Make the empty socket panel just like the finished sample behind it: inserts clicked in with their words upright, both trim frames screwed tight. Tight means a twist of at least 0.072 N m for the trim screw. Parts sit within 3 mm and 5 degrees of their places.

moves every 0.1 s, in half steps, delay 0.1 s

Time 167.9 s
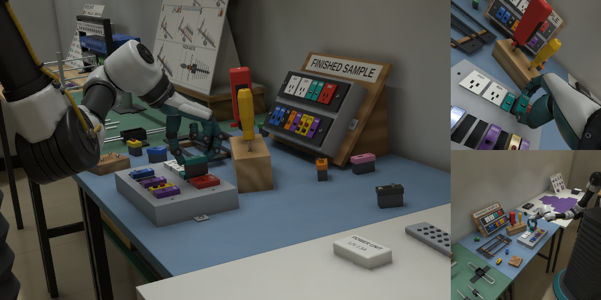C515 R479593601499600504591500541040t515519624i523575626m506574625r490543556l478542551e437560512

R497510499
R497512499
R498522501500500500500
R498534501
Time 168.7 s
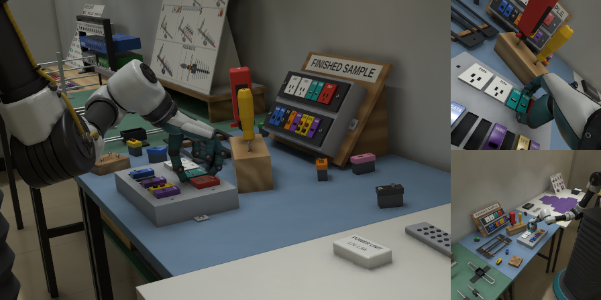C515 R479601601499600505592499540040t515520624i523575626m506574625r490543556l478542551e435561511

Rt500504500i500498500m500498500
R498496501t500499500i500501500m500501500
R497492499t500497500i500503500m500503500
R497478499t500495500i500505500m500505500
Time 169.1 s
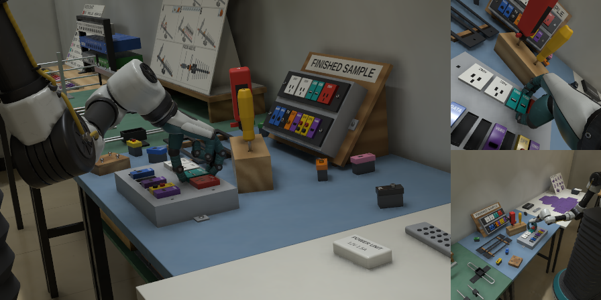C515 R479600601499600505592499540044t515517625i524576626m506576625r490543556l478542551e435561511

R497466499t500493500i500506500m500507500r500500503l500499501
R482470494497500499500t500495500m500504500r500499504l501498505
R469486488495500499500t500498500r500498507l500499504
R457498484492500498500l500499503
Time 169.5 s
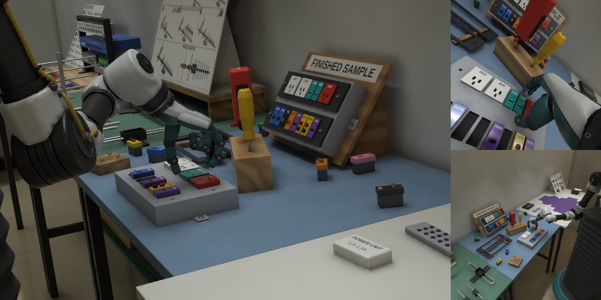C515 R476596600499600503592500540056t514511625i524582626m506582625r490541561l478540555e434561511

R460502484493500497500r499500503l500500502
R473510490r500500502
R490518495497500499500r500500502l501500502
R497524499
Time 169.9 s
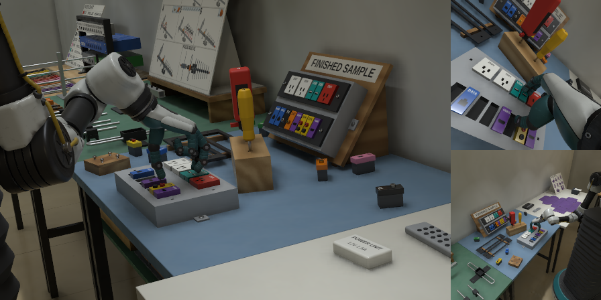C515 R471598598500600500592499540055t514512625i524582626m506582625r490541565l478540557e428563511

R498526501r500499501l500500502
R497526499i500501500
R496524498
Rm500502501l501499501
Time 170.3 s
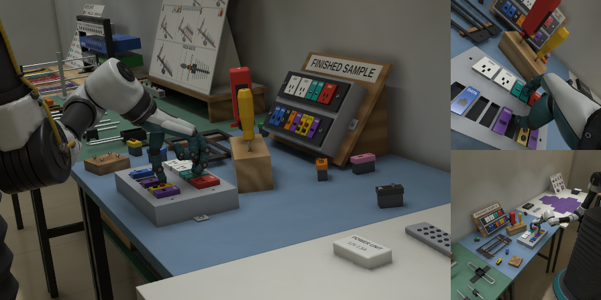C515 R471599598503600502592497540054t514512625i523581625m506580624r490540566l478540559e427563511

hold
Ri501502501m500503502
R496508498
R496482498i502503501m501504502
R501464506
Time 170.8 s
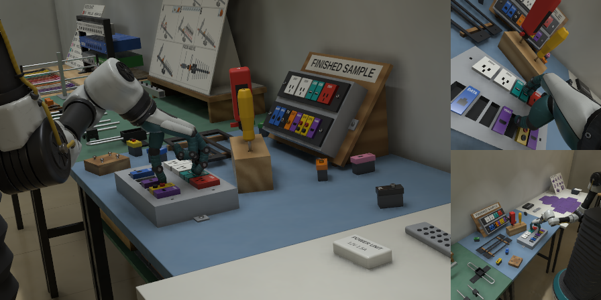C515 R471598598501600500592498540056t514512625i524582626m506583626r490540566l479539560e428563511

R507452519i500501500m500501500
R513456541i499499500m500499500
R524458567m500498499
R534478583
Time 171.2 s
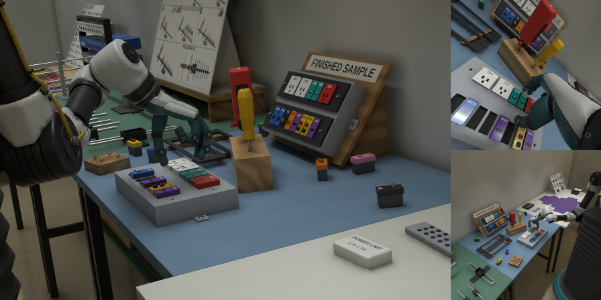C515 R474590606500600500592500540056t514512625i524582626m507583626r490540566l479539560e431561520

R535508584
R526530566
R515532540
R505522516502502499500
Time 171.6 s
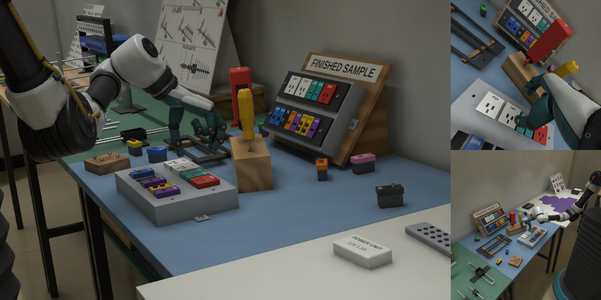C515 R480593619500600499592501540055t515512625i524582626m507582625r490540566l479539560e433557532

R499508503
hold
hold
R497512499
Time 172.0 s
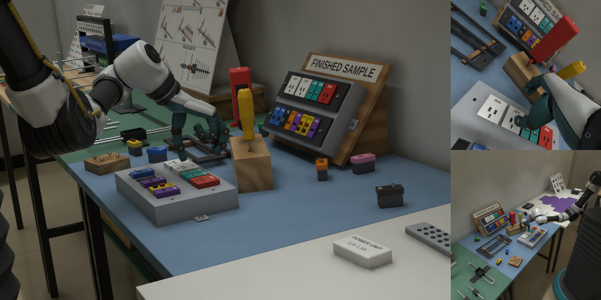C515 R480595620500600500592500539055t514512625i524582626m507582625r490540566l479539560e433557534

R497526499
R499536498
R499534498
R497536495t502502500
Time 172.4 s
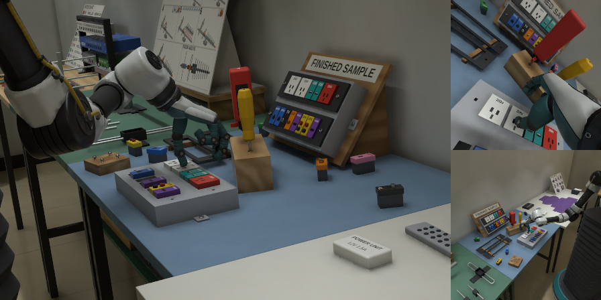C515 R481598621500600501592500540058t513509624i524582626m507582625r490540566l479539560e433556534

hold
Rt503503501
Rt503504501
Rt504505501
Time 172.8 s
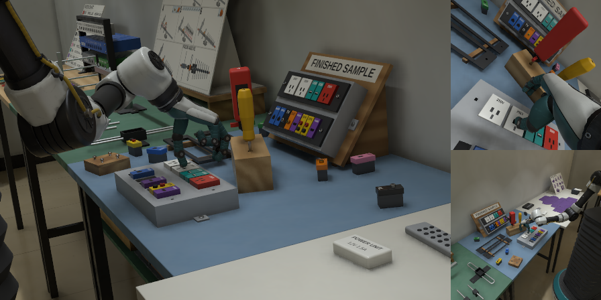C515 R481599621498600500592502540058t513509624i524582626m507582625r490540566l479539560e433556535

R495516491m500501500
R495486491t505506501
R490462495500496493500
R480444498501486495500t501501500
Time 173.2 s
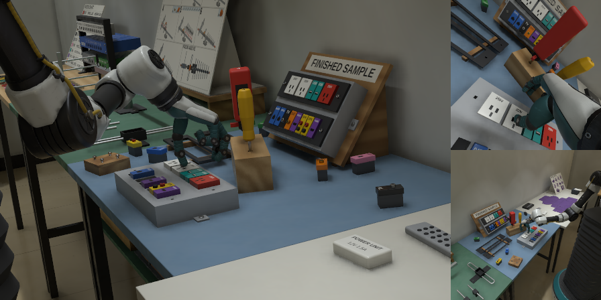C515 R480596620499600499591501540053t517514625i524582626m507582625r490540566l479539560e433557534

R457448491501468497500t498498500
R433460482502450499500t498497500
R415472479502434499500t498498500
R408484479500426500500
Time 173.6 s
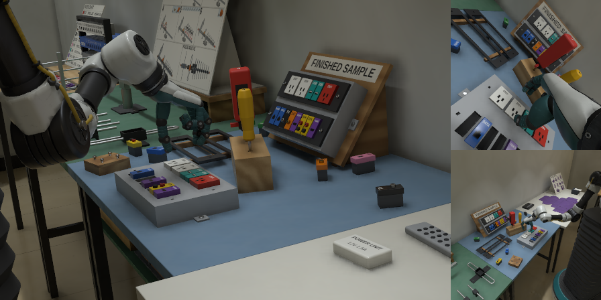C515 R468588617500600500574500567055t516512625i524582626m507583625r490540566l479539560e429560526

R405494478500424500500
R403498479500422500500
R420498476501432502500
R451498473501448502500
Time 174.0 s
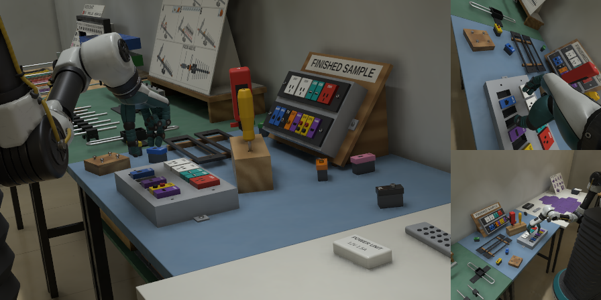C515 R450588613501600500532499595055t515512625i524582626m507583625r490540566l479539560e424563516

R507498465499478503500
R567498457498508501500
R613498451500532500500
R632500448500544500500
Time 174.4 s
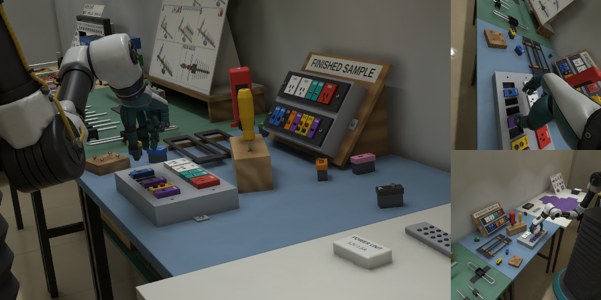C515 R457588606501600500528500596055t515512625i524582626m507583625r490540566l479539560e433562509

R635498449501548502500
R635496449500548500500
R637496448499548498500
R638496449499548498500
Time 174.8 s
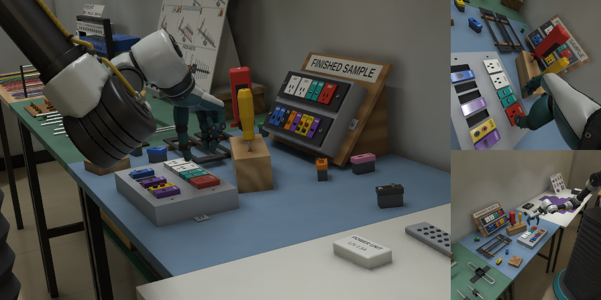C515 R489588594500600500561500580055t515512625i524582626m507583625r490540566l479539560e465546494

R634496452500546500500
R638496449500548500500
R637496448500548500500
R635496449501548497500
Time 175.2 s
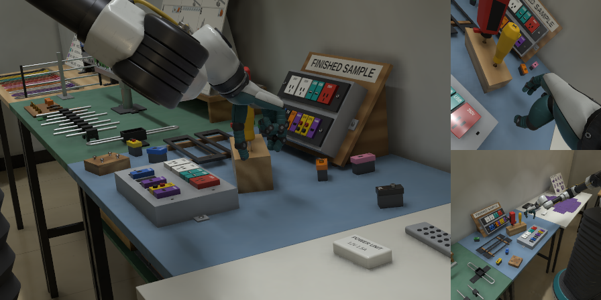C515 R517588584499600500583501556055t515512625i524582626m507583625r490540566l479539560e482527490

R635496449501548497500
R633496450499546498500
R635498449499546498500
R633504450499546498500
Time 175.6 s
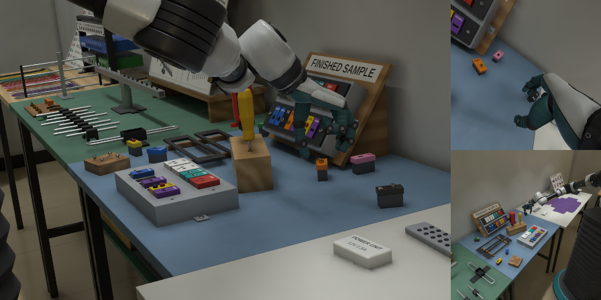C515 R542588574500600500596500530055t515512625i524582626m507583625r490540566l479539560e486521493

R613522455499540498500
R583548466499530498500
R545562482499518498500
R515556493
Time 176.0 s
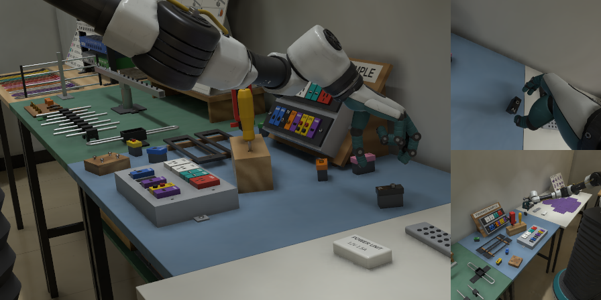C515 R565596566500600500600500503055t515512625i524582626m507583625r490540566l479539560e481530510

R497536499499502498500
R491516501
hold
R496498500
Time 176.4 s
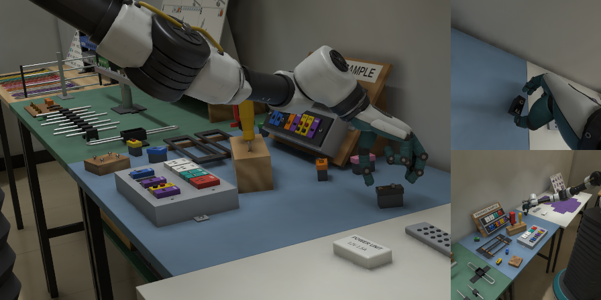C515 R565601566500600500600500502055t515512625i524582626m507583625r490540566l479539560e478533514

hold
hold
hold
hold
R495494499
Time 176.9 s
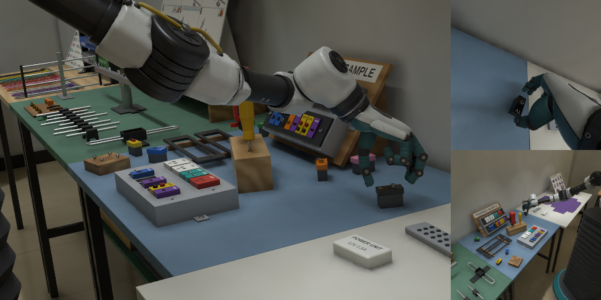C515 R565601566500600500600500502055t515512625i524582626m507583625r490540566l479539560e478533514

hold
hold
R496494498
hold
